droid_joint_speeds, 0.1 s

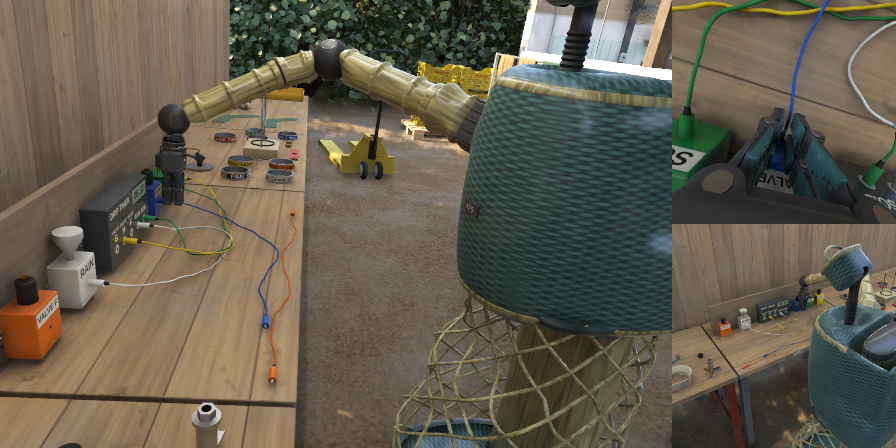R joints 115 52 39 75 -66 -63 19, 837 -577 62, 3 0 -100, 15 99 0, 12. Torso joints 600. Base. Camera 705 879 575, -23 -90 -37, -97 21 9

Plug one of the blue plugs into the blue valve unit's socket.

[0.00, 0.00, 0.00, 0.00, 0.00, 0.00, 0.00, 0.77, 0.000, 0.000, 0.000, 0.00]
